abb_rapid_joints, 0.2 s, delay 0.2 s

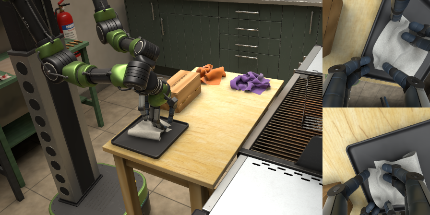R joints 7 16 83 42 -86 104, 599 -200 29, 6 6 -100, -33 -94 -7, 25, tips 0 -22 145, 12 20 146, -12 20 147. L joints -35 16 81 40 -59 123, 510 -169 29, 9 -21 -97, 15 -96 22, 24, tips 0 21 146, 12 -20 146, -12 -20 147. Torso joints 786. Base. Camera 1072 -1095 687, -41 76 -51, 90 41 -11
T_ROB_R: MoveAbsJ [6.8,15.9,83.0,42.5,-85.9,103.8], vmax, fine, tool0;
T_ROB_R: g_MoveTo 24.5;
T_ROB_R: Set_thumb [0.0,-21.6,145.4];
T_ROB_R: Set_index [11.5,19.9,146.3];
T_ROB_R: Set_middle [-11.5,20.2,146.5];
T_ROB_L: MoveAbsJ [-34.5,15.6,80.7,39.8,-59.1,123.4], vmax, fine, tool0;
T_ROB_L: g_MoveTo 24.1;
T_ROB_L: Set_thumb [0.0,21.3,146.0];
T_ROB_L: Set_index [11.5,-20.1,145.9];
T_ROB_L: Set_middle [-11.5,-19.7,146.6];
Set_torso [785.6];
Set_base [0.0,0.0,0.0];

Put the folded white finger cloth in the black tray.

T_ROB_R: MoveAbsJ [6.8,15.8,83.5,42.4,-86.2,104.2], vmax, fine, tool0;
T_ROB_R: g_MoveTo 24.3;
T_ROB_R: Set_thumb [0.0,-21.7,144.9];
T_ROB_R: Set_index [11.5,20.6,146.2];
T_ROB_R: Set_middle [-11.5,21.2,146.2];
T_ROB_L: MoveAbsJ [-34.5,15.6,81.1,39.7,-59.5,123.7], vmax, fine, tool0;
T_ROB_L: g_MoveTo 25.0;
T_ROB_L: Set_thumb [0.0,21.0,146.0];
T_ROB_L: Set_index [11.5,-22.5,146.2];
T_ROB_L: Set_middle [-11.5,-20.1,146.7];
Set_base [0.1,0.1,0.0];
